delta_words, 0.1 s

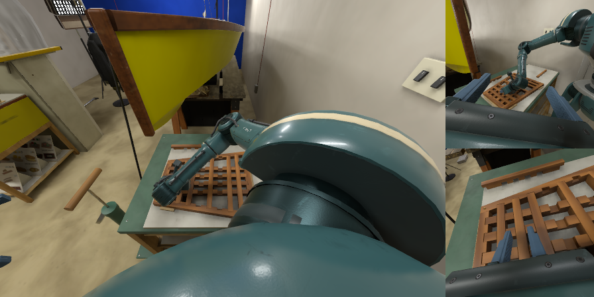R -185 558 405, -1 63 78, 100 1 1, 30. L -391 278 90, 78 7 62, 60 21 -77, 110. Base. Head -53 43. Camera 613, 0 69 73, 100 0 0

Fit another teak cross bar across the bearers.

R right 2 up 35 away 12 ccw 4 L right 0 B500500500
